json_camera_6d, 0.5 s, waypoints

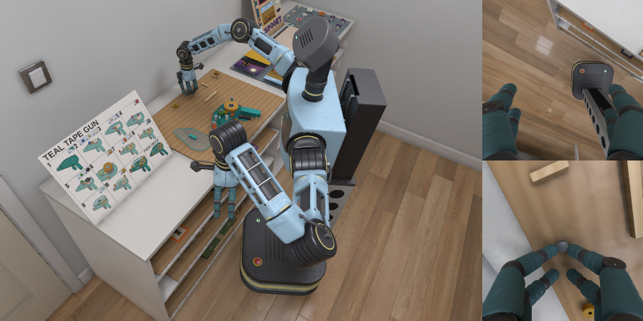R -259 -343 1669, -6 66 75, 62 61 -49, 10, tips 19 -13 131, 19 13 131, -19 13 131, -19 -13 131. L -43 94 940, -5 66 75, 4 -75 66, 112, tips 19 66 131, 19 -66 131, -19 -66 131, -19 66 131. Base. Camera 1064, 6 -66 -75
{"right": {"position": [-0.259, -0.343, 1.669], "rotation": [0.782, -0.437, 0.444, 0.621, 0.610, -0.493], "gripper": 0.010, "thumb": [0.019, -0.013, 0.131], "index": [0.019, 0.013, 0.131], "middle": [-0.019, 0.013, 0.131], "ring": [-0.019, -0.013, 0.131]}, "left": {"position": [-0.043, 0.094, 0.940], "rotation": [-0.998, -0.070, -0.011, 0.044, -0.746, 0.665], "gripper": 0.112, "thumb": [0.019, 0.066, 0.131], "index": [0.019, -0.066, 0.131], "middle": [-0.019, -0.066, 0.131], "ring": [-0.019, 0.066, 0.131]}, "base": [0.000, 0.000, 0.000]}

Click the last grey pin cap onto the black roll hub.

{"right": {"position": [-0.259, -0.343, 1.670], "rotation": [0.782, -0.436, 0.444, 0.620, 0.611, -0.492], "gripper": 0.000, "thumb": [0.019, -0.008, 0.131], "index": [0.019, 0.008, 0.131], "middle": [-0.019, 0.009, 0.131], "ring": [-0.019, -0.008, 0.131]}, "left": {"position": [-0.043, 0.094, 0.940], "rotation": [-0.997, -0.070, -0.012, 0.044, -0.745, 0.665], "gripper": 0.112, "thumb": [0.019, 0.066, 0.131], "index": [0.019, -0.066, 0.131], "middle": [-0.019, -0.066, 0.131], "ring": [-0.019, 0.066, 0.131]}, "base": [0.000, 0.000, 0.000]}
